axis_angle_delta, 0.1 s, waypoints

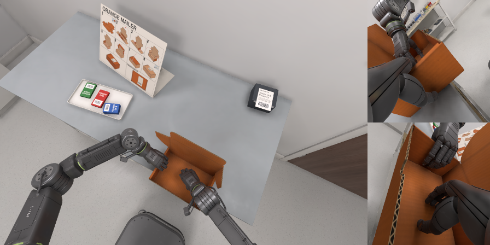R 492 -17 14, 0 0 -100, 49 87 1, 36, tips 12 17 104, 17 64 105, 4 68 105, -10 69 103, -23 70 92. L 494 126 25, -1 -17 -99, 9 98 -17, 16, tips 13 -28 104, 18 -58 105, 3 -55 105, -11 -54 103, -23 -58 91. Base. Camera 419 -19 851, 35 16 -92, 47 -88 2

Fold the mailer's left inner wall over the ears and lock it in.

right position: -0.1 -0.3 -1.1; rotation: -0.59 0.62 -0.52 0.8; gripper: 4.2; thumb: 0.0 -0.5 0.1; index: 0.1 0.1 0.0; middle: 0.0 -0.1 0.0; ring: 0.0 0.0 0.0; little: 0.0 0.0 0.0
left position: 0.1 0.2 0.3; rotation: -0.63 0.70 0.35 0.2; gripper: 1.4; thumb: 0.1 -0.6 -0.2; index: 0.0 0.4 -0.1; middle: 0.0 0.3 0.0; ring: 0.0 0.4 0.0; little: 0.1 0.1 0.0
base: 0.0 0.0 0.0
